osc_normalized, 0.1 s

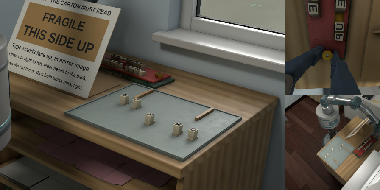R 631 376 37, -1 -1 -100, -100 2 0, 28. Base. Camera -241 -1151 576, 56 74 -37, 81 -58 6

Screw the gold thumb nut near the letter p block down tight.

[0.003, 0.016, 0.001, -0.005, -0.006, -0.316, 0.60, 0.000, 0.000, 0.000]
